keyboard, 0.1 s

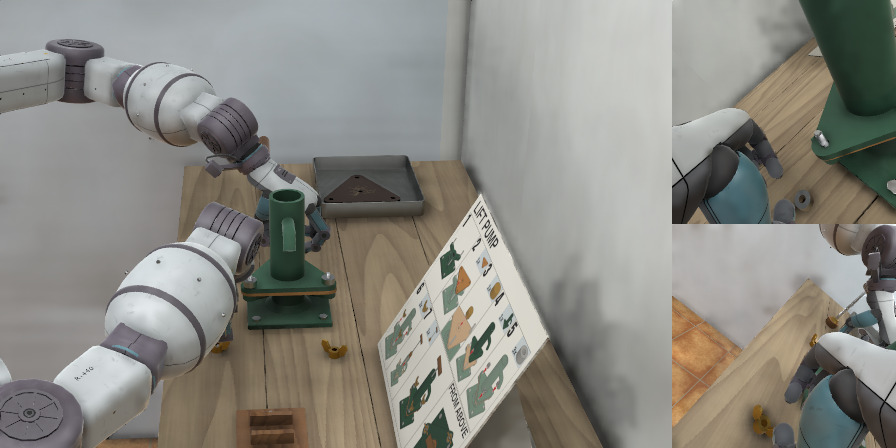R -166 906 1532, 7 100 5, -14 -4 99, 14, tips 24 33 133, 26 82 136, 9 54 93. L -66 908 1810, 3 100 0, -98 3 20, 16, tips 24 -33 133, 26 -83 135, 9 -54 93. Base. Camera 944, 0 43 90, 100 -1 0

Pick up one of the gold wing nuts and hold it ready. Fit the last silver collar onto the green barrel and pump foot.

R> a1 f5 s1 x1 L> f5 s2
